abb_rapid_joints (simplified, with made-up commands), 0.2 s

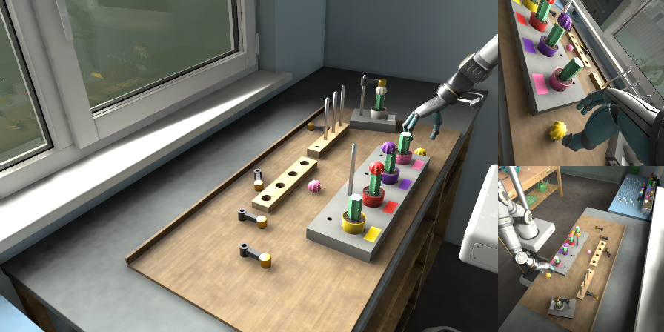R joints 75 27 24 118 42 41 -117, 360 -222 76, 0 0 -100, 87 50 0, 48, tips 12 9 105, 20 69 105, 6 69 105. Torso joints 536. Base. Camera 149 877 615, 51 -69 -52, -82 -57 -5
MoveAbsJ [75.1,27.2,24.3,117.6,42.3,40.8,-117.0], v10, fine, tool0;
g_MoveTo 47.8;
Set_thumb [12.4,9.1,104.5];
Set_index [20.1,69.4,105.3];
Set_middle [5.8,69.4,105.4];
Set_torso [536.4];
Set_base [0.0,0.0,0.0];

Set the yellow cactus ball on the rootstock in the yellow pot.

MoveAbsJ [75.7,28.7,24.2,118.1,42.6,39.5,-118.9], v60, fine, tool0;
g_MoveTo 48.1;
Set_thumb [12.5,8.8,104.5];
Set_index [20.3,69.4,105.3];
Set_middle [5.8,69.5,105.4];
Set_base [0.0,-0.1,0.0];
